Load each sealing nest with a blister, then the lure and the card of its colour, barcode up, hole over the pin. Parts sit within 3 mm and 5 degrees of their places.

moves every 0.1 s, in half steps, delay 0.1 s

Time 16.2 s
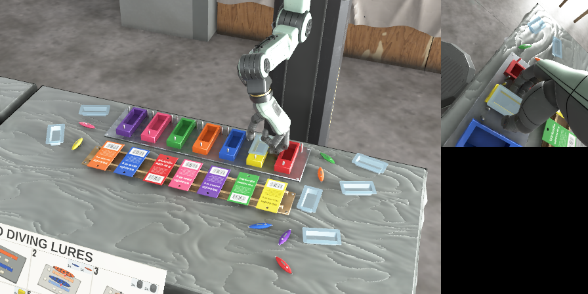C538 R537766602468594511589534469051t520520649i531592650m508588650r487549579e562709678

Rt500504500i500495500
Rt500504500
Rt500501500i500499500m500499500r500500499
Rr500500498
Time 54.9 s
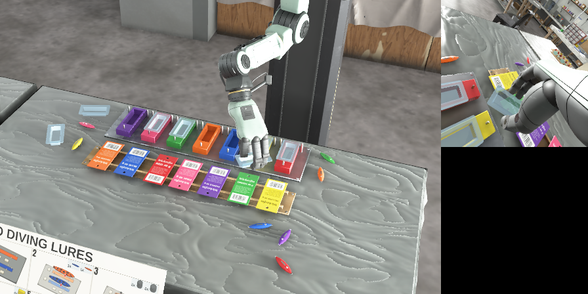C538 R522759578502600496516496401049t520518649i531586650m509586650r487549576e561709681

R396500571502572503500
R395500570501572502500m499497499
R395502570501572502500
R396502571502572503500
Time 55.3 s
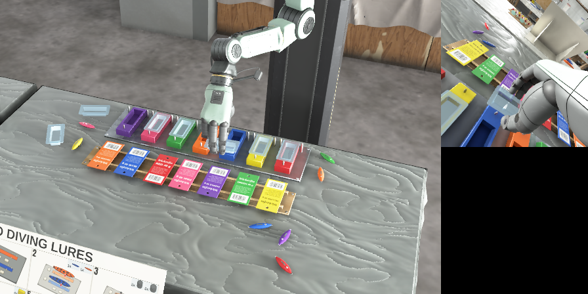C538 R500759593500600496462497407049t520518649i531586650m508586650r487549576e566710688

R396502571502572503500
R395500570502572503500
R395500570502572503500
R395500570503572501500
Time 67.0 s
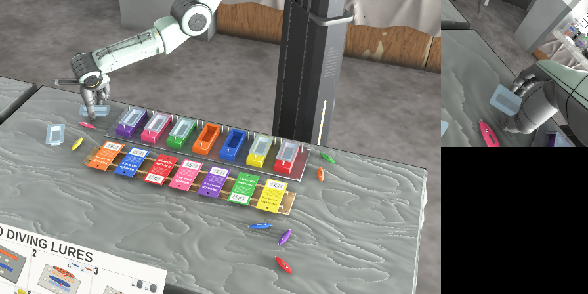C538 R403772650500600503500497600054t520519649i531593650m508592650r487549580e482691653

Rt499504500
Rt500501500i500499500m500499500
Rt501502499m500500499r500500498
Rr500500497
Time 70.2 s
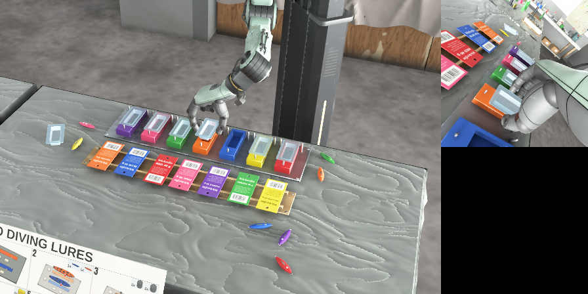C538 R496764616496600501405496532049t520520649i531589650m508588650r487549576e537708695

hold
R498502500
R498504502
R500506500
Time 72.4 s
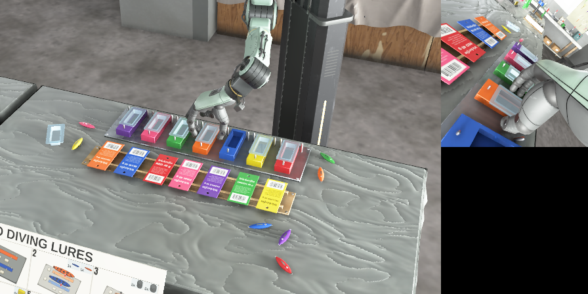C538 R496768616497600501405497532060t520516649i531595650m508596650r487549578e537708695

R496464501
R487452502
R469460500500496500500
R445480500500494500500
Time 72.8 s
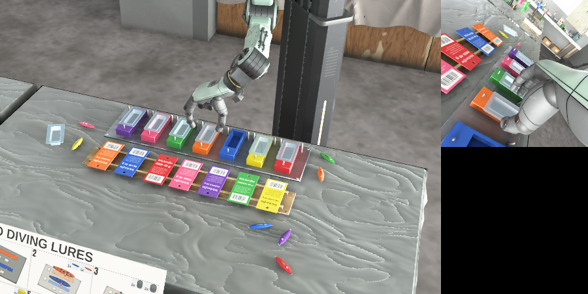C538 R492759616497600501405497531060t520516649i531595650m508596650r487549579e538708695

R422494501500492500500
R406498500500490500500
R396498500500490502500
R392500502500488502500
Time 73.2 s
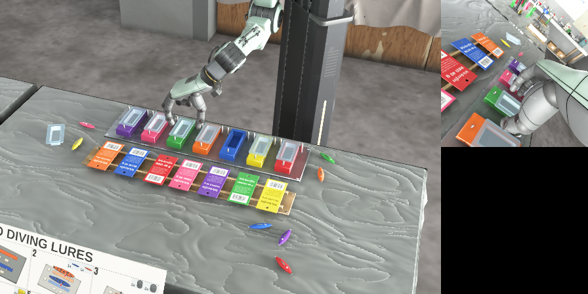C538 R476758616498600501403498525060t520516649i531595650m508596650r487549579e541709692

R390500501502488502500
R384500502499488504500
R378500501499488504500
R378500501499486504500
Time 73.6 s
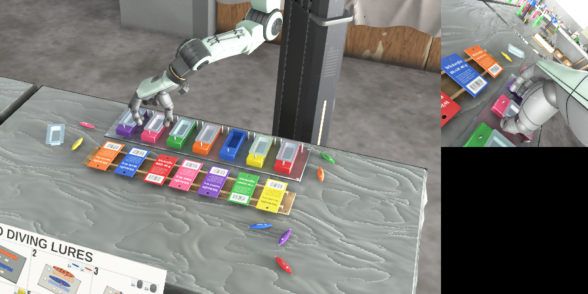C538 R448759616498600501401498515060t520516649i531595650m508596650r487549579e536710680

R376498501499486504500
R376500501500488502500
R376500501500488502500
R378500501499488504500
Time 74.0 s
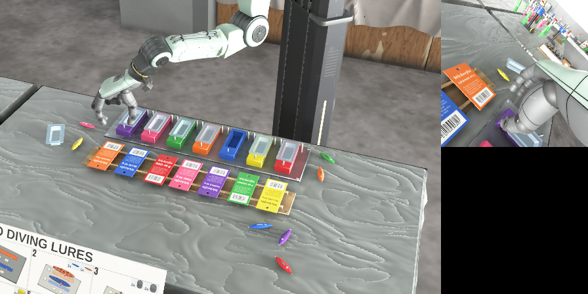C538 R424759617498600500400498506060t520516649i531595650m508596650r487549579e526709672

R378498501499488504500
R378498501500486502500
R380502501500486502500
R394516502500490502500
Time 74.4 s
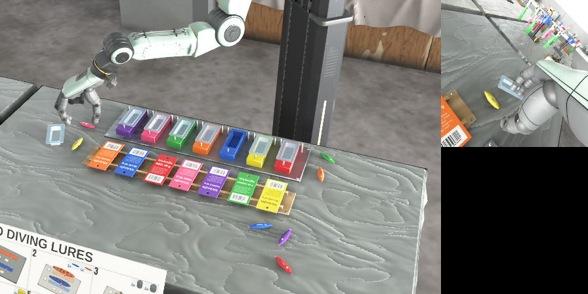C538 R394759617498600500400498495060t520516649i531595650m508596650r487549579e502702662

R412528502500492502500
R439530499499494504500
R466524498499496504500
R486512499
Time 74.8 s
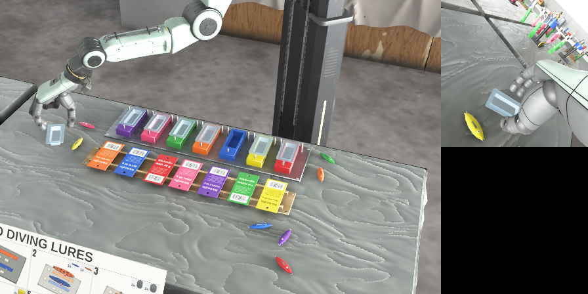C538 R380765618497600500401497490060t520516649i531595650m508596650r487549579e489696659

hold
R500500498
hold
R500502500500498500500
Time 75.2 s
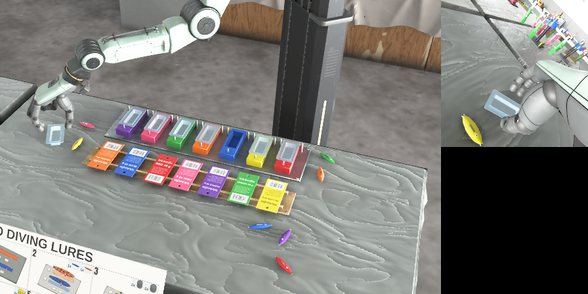C538 R379765617496600500401497490060t520516649i531595650m508596650r487549579e489696659

R498510500498494500500
R498518500498492500500
R500522500
R500524500500498500500
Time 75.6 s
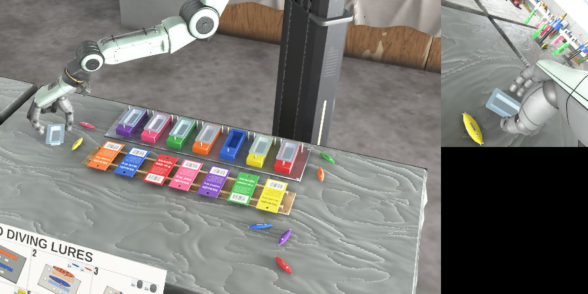C538 R379768617497600499401497486060t520516649i531595650m508596650r487549579e488696659

R500522500
R500516500
hold
R500502500
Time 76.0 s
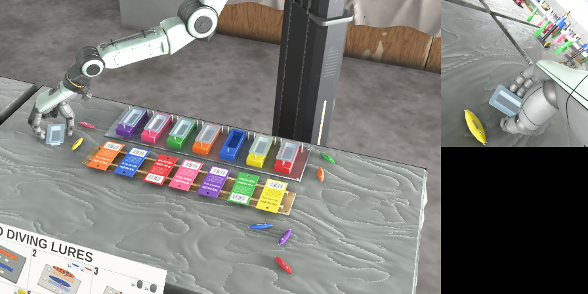C538 R379772617497600499401497485060t520516649i531595650m508596650r487549579e487695659

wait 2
Rt500503500i500498500m500498500
R502498500500502500500t500505500i500495500m500495500
Rt500505500m500495500
Rt500504500i500495500m500495500
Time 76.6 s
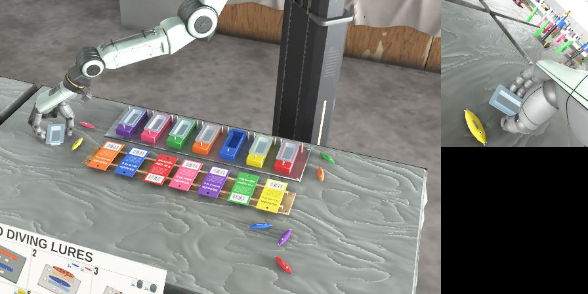C538 R379772617497600499401497486055t520519649i531593650m508594650r487549579e487695659

Rt500504500i500496500m500495500
Rt500501500i499500500m500499500
Rt500502499r500500498
Ri500501500r500500497
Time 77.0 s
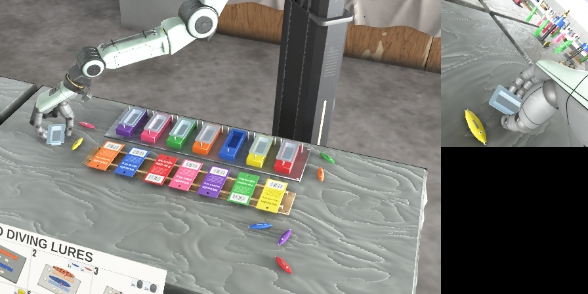C538 R379772617497600499401497486050t520520649i531590650m508590650r487549579e487695659

R500498500t500503500i500498500m500498500
R500488500m500498499r500500498
R502472500500498500500
R516454499502490500500
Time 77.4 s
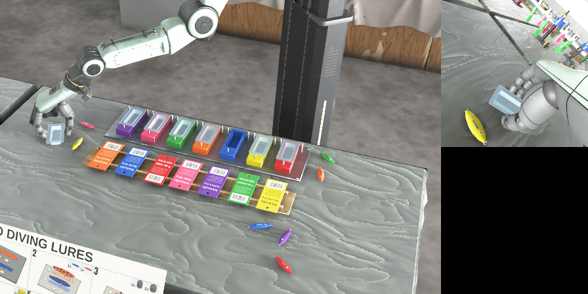C538 R379771617497600499401497486049t520521649i531590650m508590650r487549576e487695659

R535444499502480500500
R562452496500466500500
R586468496498452498500
R603486495500442498500
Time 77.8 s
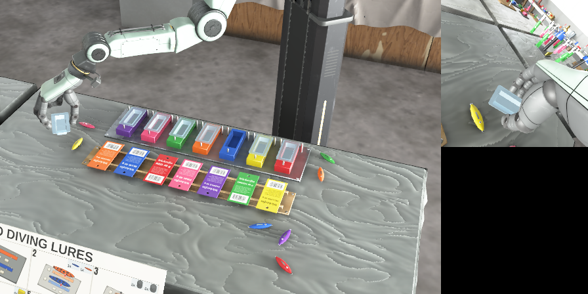C538 R389760617496600499406496467049t520521649i531589650m508590650r487549576e500702665

R609496494500438498500
R615502494498436498500
R620502492498432498500
R624502493500430498500
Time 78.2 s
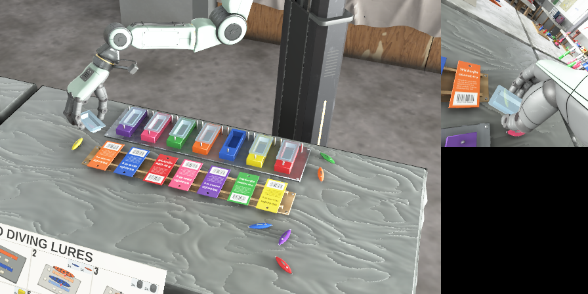C538 R410758616497600498427496432049t520521649i531589650m508590650r487549576e512706670

R624500493500430498500
R622502493499430496500
R622502491499430496500
R624502491501430496500
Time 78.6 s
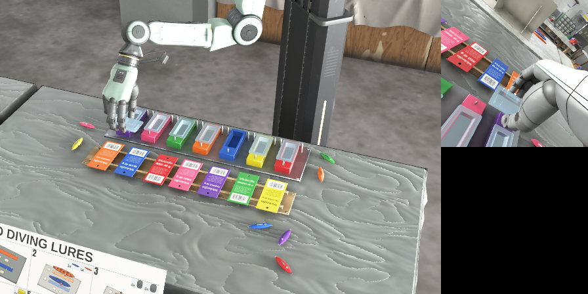C538 R441758614498600497478497403049t520521649i531589650m508590650r487549576e525709675

R624502493501430496500
R624502493501430496500
R624500491500432498500
R624502491501430496500
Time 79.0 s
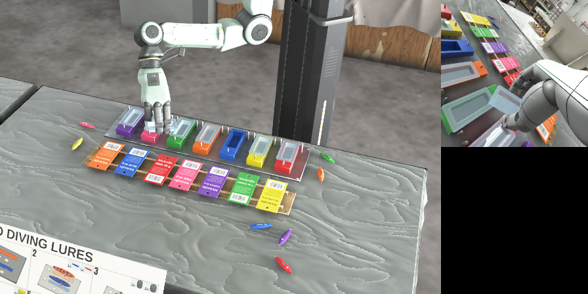C538 R468758612499600498530498404049t520521649i531589650m508590650r487549576e533710678

R624502493499430496500
R624502493501430496500
R624500491501432496500
R615502494501436496500
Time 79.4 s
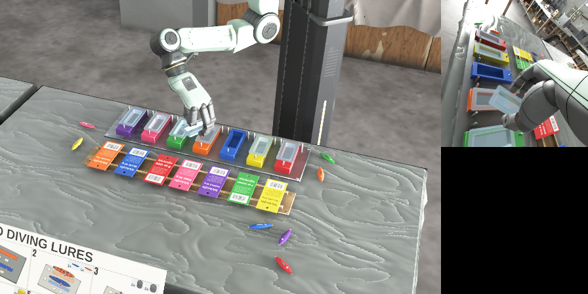C538 R495758610501600498574498432049t520521649i531589650m508590650r487549576e537710680

R599502494500444498500
R574510496500458498500
R547520497501472496500
R525526499499486496500
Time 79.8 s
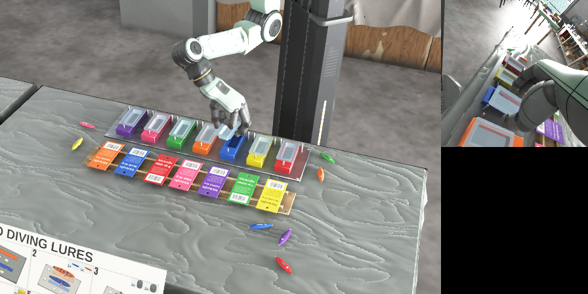C538 R513759609501600499592499462049t520521649i531589650m508590650r487549576e538710681

R509526498t499503499m500499500
R502516500
hold
R500500500
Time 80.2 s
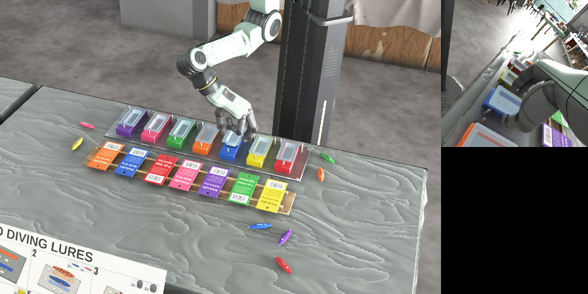C538 R516764609503600499595497468049t519521648i531589650m508590650r487549576e538710682

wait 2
R500502500
R500502500502502500500
R500504500
R500508500
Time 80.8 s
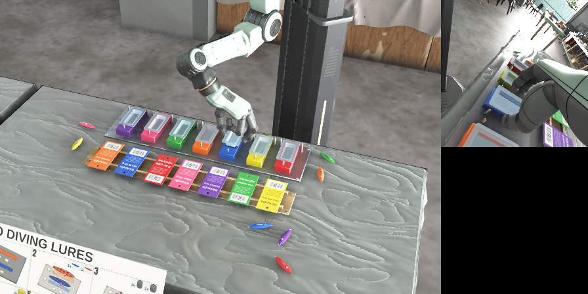C538 R516764609503600500594497467049t519521648i531589650m508590650r487549576e538710681

R500514500
R500518500
R500516500
R500510500
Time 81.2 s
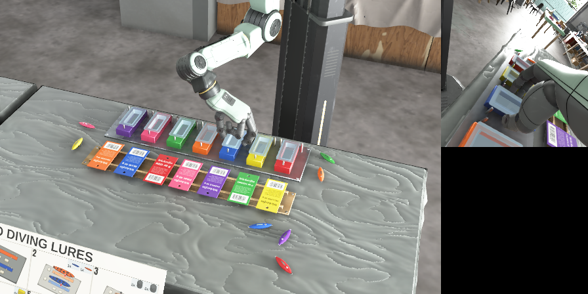C538 R516768609503600500594497467049t519521648i531589650m508590650r487549576e538710681

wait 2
Rt501502500i500499500
Rt500501500m500499500
Rt500499500i500501500m500501500
hold
Rt500499500i500501500m500501500
Rt500499500i500501500m500501500
Rt500497500i500503500m500503500
Rt500497500i500505500m500505500r500500501
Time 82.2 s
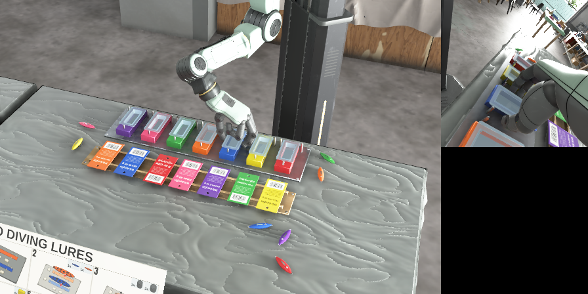C538 R516768609503600500594497467053t519519648i531591650m508591650r487549576e538710681

R500494500r500500503
R500486500m500502500
R500474500r500500502
R500462500
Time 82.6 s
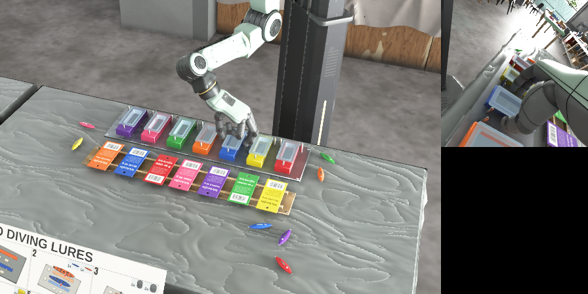C538 R516766609503600499594497467059t519517648i531595650m508596650r487549578e538710682

R500462500r500500501
R500470500
R500482500
hold
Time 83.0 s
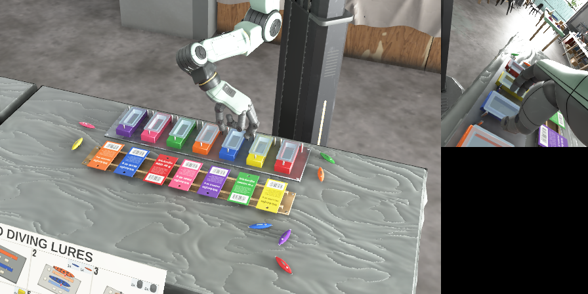C538 R516759609503600499594497467060t519517648i531595650m508596650r487549579e538710681

hold
R500500500
hold
Rt501499500i500502500m500499500
Rt500493502i497509502m499487494
Rt500482501i494519501m498466475
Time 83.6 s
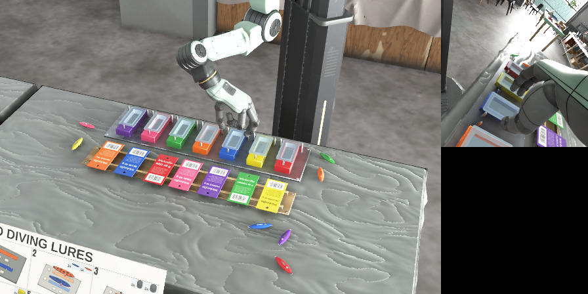C538 R516759609503600500594497467062t519514649i530599651m508591648r487549580e538710681

Rt500478500i493520500m500461453
Rt501480498i493517497m502475452
Rt501488498i495510497m501491473
Rt500494498m500497491
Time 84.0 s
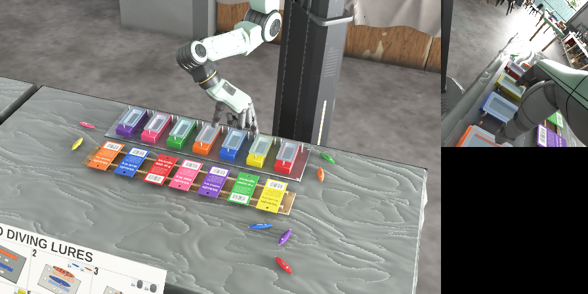C538 R516759609503600500594497467079t520489648i521621650m508552595r487549580e538710681

Rm500500495
hold
R502500498t500507501i500497501
R514498492t500511502i500494502
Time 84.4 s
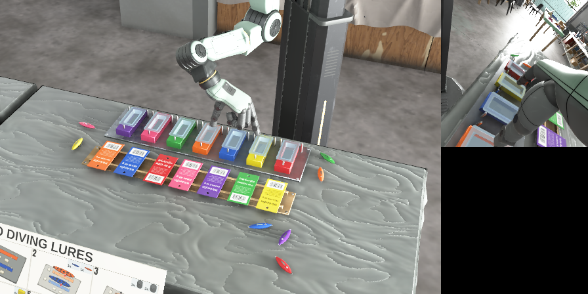C538 R516759609503600500594497467080t520489648i520624649m508552590r487549580e538710681

R532498482500496500500t500512501i500491501
R557500466498492500500t500511500i500490500
R580500454498490498500t499511500i499490500
R593500449498488498500t499510500i499491500
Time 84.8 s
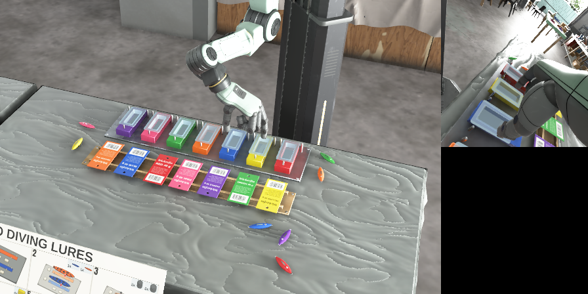C538 R526758603503600500595497470060t520503649i520612650m508552590r487549580e537710681

R600500444498488498500t500509495i500490499
R605498439498488498500t501510488i500490494
R610498438499488496500t502509484i501490488
R612498436499486496500t502506487i502491484
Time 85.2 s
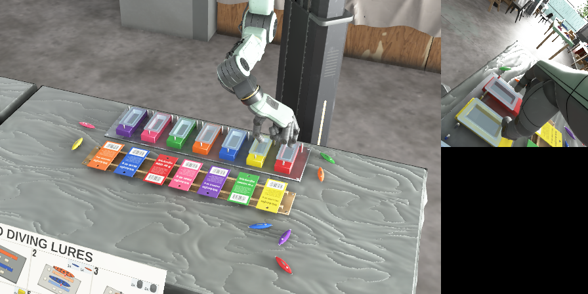C538 R551758589503600500598497481036t521519637i520596643m508552590r487549580e535709674

R610500436497486495500t501506492i502492487
R603500442497488495500t501508496i502492493
R589500452499490496500t500505498i501491498
R562510463498494498500t500505499i500497499
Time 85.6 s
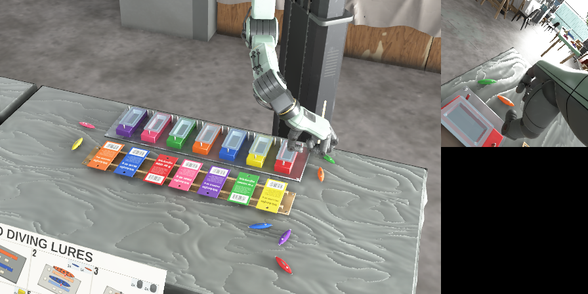C538 R573759577504600501599496491022t522527629i523584630m508552590r487549580e537708660

R537524477496496497500t500505500i500497500
R516544489t500498500i500497500m500500498r500500499
R504556499t500498500i500499500m500501500r499500500
R500548502t500501500i500499500m500500501
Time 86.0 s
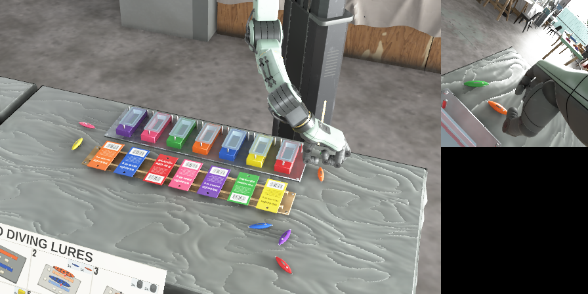C538 R579767574505600500600495493020t522528629i523581630m508552589r487549579e538707656

R498532500t500501500i500499500m500500499
R498516500500500500500i500498500m500500497r500500498
Rt500502500i500500501m500500501r501500500
Ri500499500m500500501r501500500
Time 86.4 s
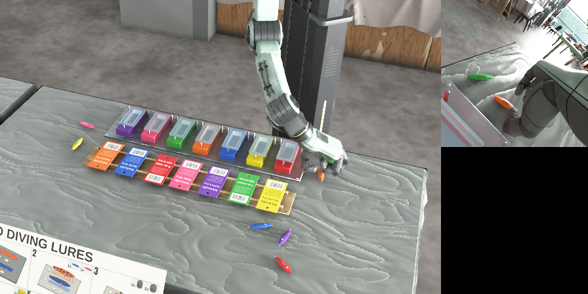C538 R578772574505600500600495493018t522529629i523580630m508553587r486549578e538707656

Ri500501500m500500502r500500501
R500500500
R502506500
R500514498500502500500
R500520498
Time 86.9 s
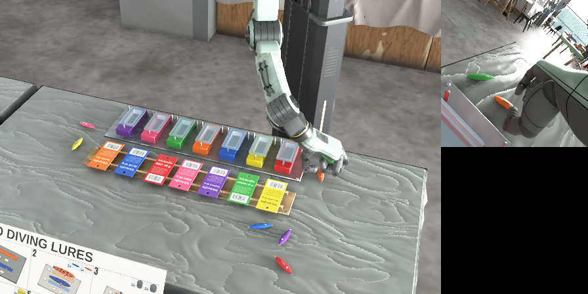C538 R579773574505600500600495492016t522531629i523581631m508552590r486549579e538707656

R500520500
R500518500
R500514500
R500508500
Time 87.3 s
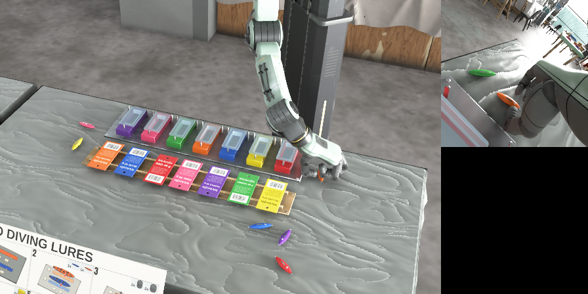C538 R579777574505600500600495492016t522531629i523581631m508552590r486549579e538707655

hold
hold
Rt500501500i500498500
R500500500498498498500t501504500i501495500
Ri501495500
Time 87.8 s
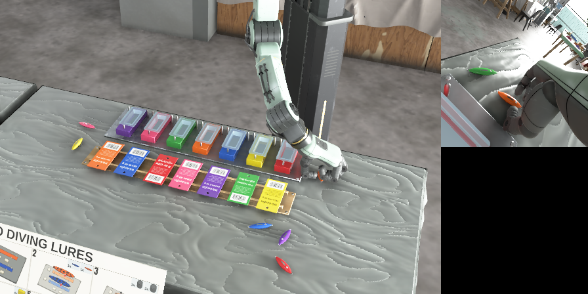C538 R579778574505600500600495492015t522532629i523580631m508552590r486549579e538707655

R500500500500500500500t500503500i500495500
Rt500502500i500495500
Rt500502500i501495500
Rt500502500i501495500
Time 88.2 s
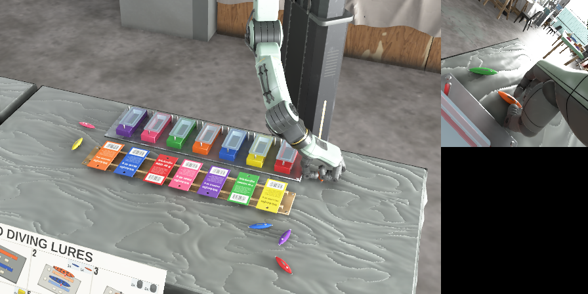C538 R579778574505600499600495492007t522536629i524573631m508552590r486549579e538707655

Rt500503500i501495500
Rt500503500i500497500
Rt500500499i500498499m500500499
Rt500502498i500497497m500500496r500500497
hold
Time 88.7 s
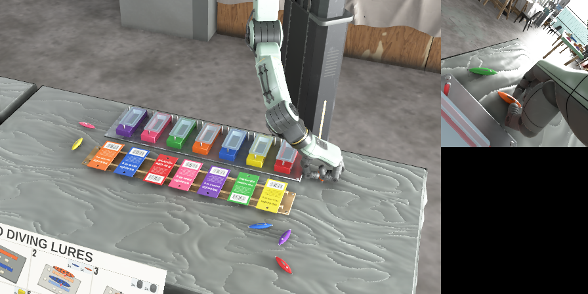C538 R579778574505600499600495492004t522538629i524570631m508552590r486549579e538707655

Rt501504499i501496499m500500496r500500496
Rm500500496r500500497
Rm500500496r500500497
R500496502m500500496r500501497
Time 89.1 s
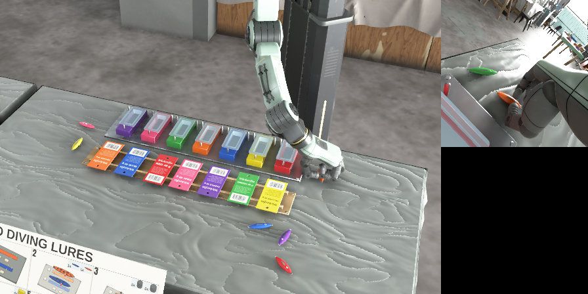C538 R579778573505600499600495492003t522538629i525568631m508553583r486549574e538707655

R500490502t500504498m500500496r500501497
R500480500t500505498i500495498r500501497
R500466500m500501498r500501497
R500450500
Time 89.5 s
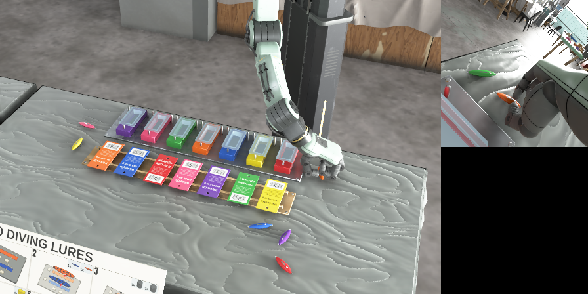C538 R579774574505600499600495492002t522539628i524568631m508553579r486550570e538707656

R498440502
R491440504
R482446509498502500500m500500499r500501499
R460464519496504501500
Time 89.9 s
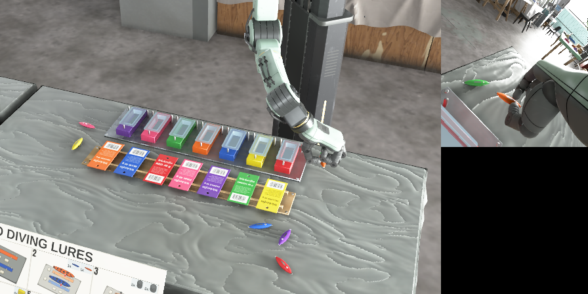C538 R577762574505600499600495492003t522539628i524568631m508554578r486551569e537708659

R435486532492506500500
R410498546489510502500
R395500551487512504500
R390502554485512503500
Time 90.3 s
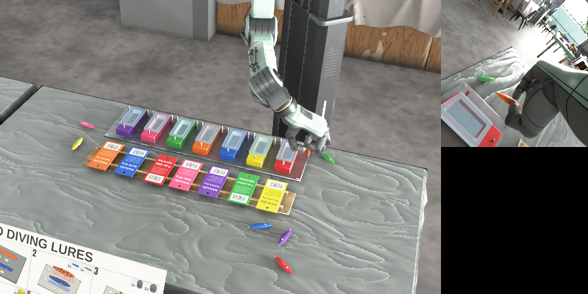C538 R564758580505600492599494487003t522539628i524568631m508554577r486552568e535709669

R390504554485512503500
R397504550487510506500
R402502546489510506500
R406502545489510506500
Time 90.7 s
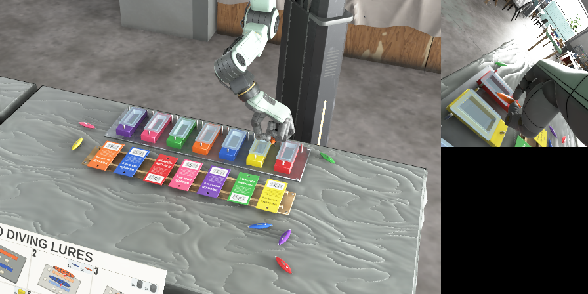C538 R541758591502598480598494479003t522539628i524568631m508554577r486552568e538709684

R408502545489510506500
R408504545489510506500
R408504544491510506500
R408502544491510506500
